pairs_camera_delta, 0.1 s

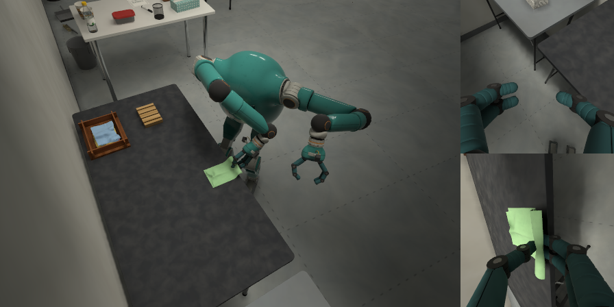R 23 59 1378, -67 69 27, 57 24 78, 0, tips 0 -8 146, 12 8 147, -12 8 147. L 309 108 1145, -14 95 28, -98 -18 9, 56, tips 0 37 134, 12 -36 136, -12 -36 136. Base. Camera 1136, 4 -62 -78

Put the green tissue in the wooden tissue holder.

R: position x=+0 y=+0 z=+0 thumb thumb_x=+0 thumb_y=+6 thumb_z=+0 index index_x=+0 index_y=-6 index_z=+0 middle middle_x=+0 middle_y=-7 middle_z=+0 | L: position x=+0 y=+0 z=+0 thumb thumb_x=+0 thumb_y=+1 thumb_z=+0 index index_x=+0 index_y=+0 index_z=-1 middle middle_x=+0 middle_y=+0 middle_z=+0 | base forward=+0 left=+0 turn_left=+0.0
